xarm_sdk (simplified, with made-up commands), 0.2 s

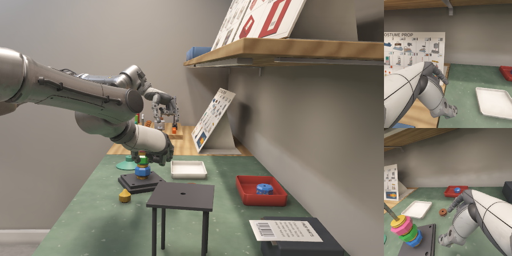R 579 -265 124, 21 66 -72, 95 -31 0, 42, tips 12 10 134, 17 91 136, 7 47 80, -11 43 71. L 755 149 161, 7 -53 -84, -99 -12 0, 40, tips 12 -12 134, 16 -89 135, 7 -47 80, -11 -43 71. Base. Camera 352 -1077 360, 38 91 -18, 93 -38 3
right.set_servo_cartesian([579.1, -265.4, 124.1, -179.9, -43.7, 71.7])
right.set_gripper_position(348)
right.move_thumb(12.0, 10.5, 134.3)
right.move_index(16.5, 90.9, 135.7)
right.move_middle(7.1, 47.4, 80.1)
right.move_ring(-10.5, 43.4, 70.9)
left.set_servo_cartesian([755.3, 149.5, 161.1, -179.8, -32.4, -83.4])
left.set_gripper_position(329)
left.move_thumb(12.3, -12.1, 134.0)
left.move_index(16.3, -89.4, 135.5)
left.move_middle(6.6, -47.4, 80.1)
left.move_ring(-10.6, -43.2, 71.3)
base.move(0.0, 0.0, 0.0)

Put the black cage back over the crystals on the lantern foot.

right.set_servo_cartesian([579.4, -318.3, 141.3, -180.2, -40.2, 71.0])
right.set_gripper_position(349)
right.move_thumb(11.7, 10.2, 134.3)
right.move_index(16.5, 91.0, 135.7)
right.move_middle(7.1, 47.4, 80.2)
right.move_ring(-10.6, 43.4, 70.7)
left.set_servo_cartesian([755.0, 149.5, 161.6, -179.7, -32.4, -83.4])
left.set_gripper_position(327)
left.move_thumb(12.8, -12.5, 134.1)
left.move_index(16.8, -89.7, 135.5)
left.move_middle(6.6, -47.4, 80.2)
left.move_ring(-10.6, -43.2, 71.4)
base.move(0.2, 0.0, 0.0)
